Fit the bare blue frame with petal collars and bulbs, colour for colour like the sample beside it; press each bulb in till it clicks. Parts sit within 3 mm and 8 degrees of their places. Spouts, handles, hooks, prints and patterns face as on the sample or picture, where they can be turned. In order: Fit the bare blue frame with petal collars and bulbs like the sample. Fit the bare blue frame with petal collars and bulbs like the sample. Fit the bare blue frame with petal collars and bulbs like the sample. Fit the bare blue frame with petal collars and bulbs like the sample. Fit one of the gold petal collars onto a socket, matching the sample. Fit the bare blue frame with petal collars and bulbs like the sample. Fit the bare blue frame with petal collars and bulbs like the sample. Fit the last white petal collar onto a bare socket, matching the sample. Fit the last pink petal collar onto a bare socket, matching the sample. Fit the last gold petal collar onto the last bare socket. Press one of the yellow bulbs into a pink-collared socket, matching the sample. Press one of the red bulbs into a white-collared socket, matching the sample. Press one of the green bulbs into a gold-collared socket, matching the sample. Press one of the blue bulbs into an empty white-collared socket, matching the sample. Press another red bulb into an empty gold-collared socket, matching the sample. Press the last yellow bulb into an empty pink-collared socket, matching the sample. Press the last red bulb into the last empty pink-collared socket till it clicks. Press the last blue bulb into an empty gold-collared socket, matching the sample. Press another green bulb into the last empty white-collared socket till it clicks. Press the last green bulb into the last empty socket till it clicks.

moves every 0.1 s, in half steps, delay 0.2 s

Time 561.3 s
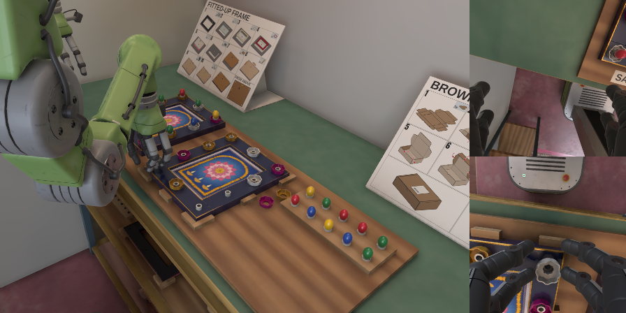C534 R453633432501600499426501567029t518478646i518523646m482523647r482477647e446585357 L379605508500600500580500439126t518574647i518426647m482426647r482574647e377563433

R500508498t500497500i500503500m500503500r500497500
R500506496t500495500i500504500m500505500r500495500
R500504496m500504500
R500502498
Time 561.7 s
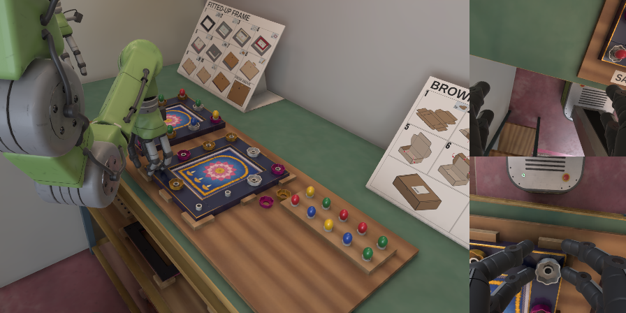C534 R453635432500600499426501568033t518475647i518525646m482525647r482475647e446586357 L379605508500600500580500439126t518574647i518426647m482426647r482574647e377563433

Rr500499500
hold
hold
R500496496
R500492496
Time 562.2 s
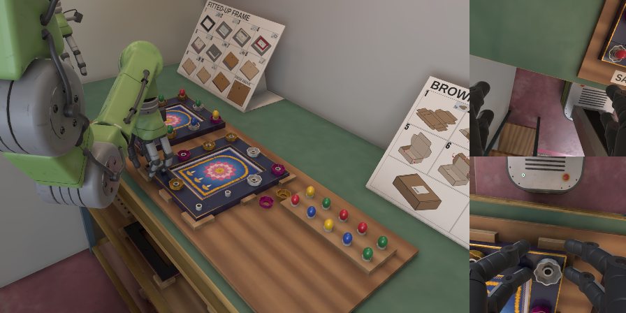C534 R453635432500600499426501568038t518473646i518527646m482527647r482473647e446586357 L379605508500600500580500439126t518574647i518426647m482426647r482574647e377563434

R502482496502500500500
R510474495502504500500
R535472488504512500500
R560478479504520498500
